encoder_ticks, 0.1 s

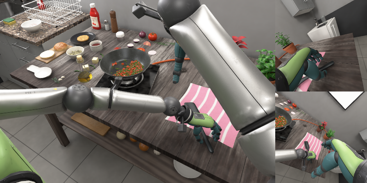R joints 109 52 -78 109 -101 92 -124, 528 -210 405, 0 0 -100, 100 0 0, 96, tips 15 -12 123, 21 106 124, 4 106 125, -13 107 122, -28 104 102. L joints 69 -21 -94 26 100 -23 -13, 623 -300 31, 1 -33 -94, -63 73 -26, 40, tips 15 -19 124, 21 -74 125, 4 -74 125, -13 -75 122, -28 -77 109. Camera 103 -391 728, 57 48 -67, 61 -79 -6
3294,2635,1166,3287,903,3096,637,96,15,-12,123,21,106,124,4,106,125,-13,107,122,-28,104,102,2835,1806,983,2349,3186,1783,1898,40,15,-19,124,21,-74,125,4,-74,125,-13,-75,122,-28,-77,109

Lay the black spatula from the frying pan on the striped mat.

3294,2635,1166,3287,903,3096,636,96,15,-12,123,21,106,124,4,106,125,-13,107,122,-28,104,102,2837,1808,982,2352,3184,1783,1903,40,15,-18,125,21,-74,125,4,-74,125,-12,-74,121,-28,-76,109
